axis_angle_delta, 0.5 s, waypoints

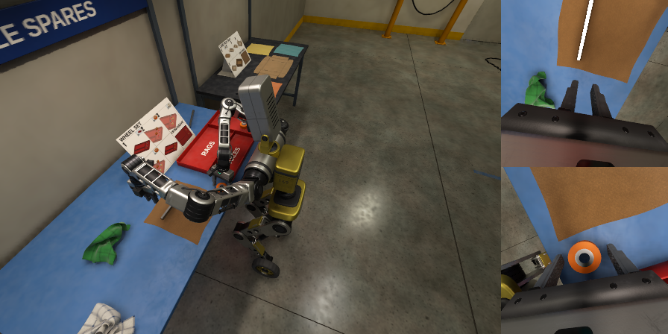R 252 124 20, 4 25 -97, 99 -17 0, 81. L 419 405 203, 0 0 -100, -100 0 0, 25. Base. Camera -159 777 1005, 24 -63 -74, -94 -35 0

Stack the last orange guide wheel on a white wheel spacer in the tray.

right position: 0.0 0.0 0.0; gripper: 5.7
left position: 0.0 0.0 0.0
base: 0.0 0.0 0.0
